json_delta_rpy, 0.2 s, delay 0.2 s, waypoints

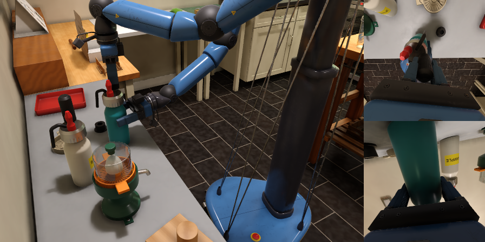R 643 -28 112, 95 31 -9, -32 95 0, 75. L 630 -56 247, 1 0 -100, 1 -100 0, 33. Base. Camera 635 835 640, -22 -80 -55, -96 27 -1

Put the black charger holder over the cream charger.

{"right": {"position": {"x": 1.3, "y": 0.4, "z": -0.2}, "rotation": {"roll": 0.1, "pitch": 0.0, "yaw": 0.0}, "grip": 0.69}, "left": {"position": {"x": -1.0, "y": 0.0, "z": -0.2}, "rotation": {"roll": 0.1, "pitch": 0.3, "yaw": -14.0}, "grip": 0.46}, "base": {"forward": -0.3, "left": 0.6, "turn_left": 0.0}}
